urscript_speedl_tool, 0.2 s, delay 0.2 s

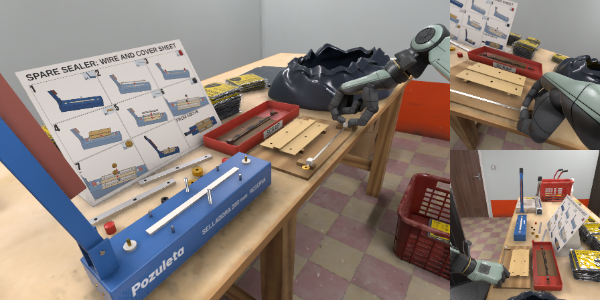R 308 332 702, -29 94 -20, -67 -5 74, 0, tips 22 41 129, 25 67 131, 8 52 78, -13 49 71. Base. Camera 352, -4 48 88, 100 9 0

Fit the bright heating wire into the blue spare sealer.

speedl(in_tool([0.011, 0.000, -0.027, -0.01, 0.09, 0.00]), a=5)
rq_move(255)
set_thumb([0.000, 0.000, 0.000])
set_index([0.000, 0.000, 0.000])
set_middle([0.000, 0.005, -0.006])
set_ring([-0.003, 0.005, -0.001])
set_base([0.000, 0.000, 0.00])
